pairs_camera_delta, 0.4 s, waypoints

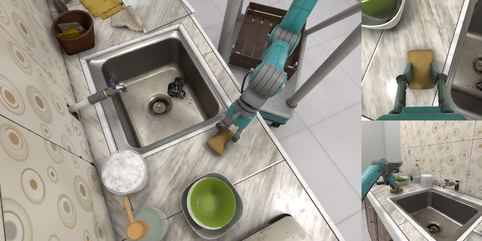R 134 58 687, -37 69 62, -71 -64 29, 42. Camera 1481, -1 -40 -92

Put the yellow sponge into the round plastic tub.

position x=-8 y=-3 z=-13 rotation rx=+0.4 ry=+0.1 rz=+0.2 grip=-1
